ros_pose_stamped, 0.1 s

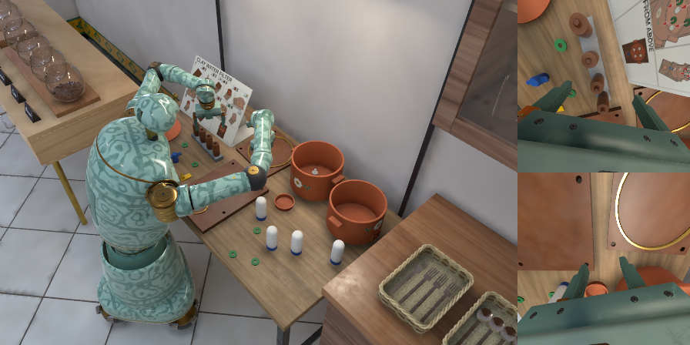R 607 -25 134, 0 0 -100, 87 49 0, 56. L 469 259 140, 0 0 -100, 97 -24 0, 110. Base. Camera 67 -1252 1429, 27 64 -72, 92 -40 -1
right_pose: {position: {x: 0.6073, y: -0.0246, z: 0.1339}, orientation: {x: -0.503, y: -0.864, z: 0.000, w: 0.000}}
right_gripper: {position: 0.0556}
left_pose: {position: {x: 0.4687, y: 0.2586, z: 0.1401}, orientation: {x: -0.787, y: -0.617, z: -0.001, w: 0.002}}
left_gripper: {position: 0.1100}
base: {forward: 0.0000, left: 0.0000, turn_left: 0.000}

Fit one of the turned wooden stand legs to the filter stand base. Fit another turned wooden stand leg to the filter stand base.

left_pose: {position: {x: 0.4687, y: 0.2584, z: 0.1402}, orientation: {x: -0.787, y: -0.617, z: -0.001, w: 0.002}}
base: {forward: -0.0006, left: -0.0006, turn_left: 0.004}
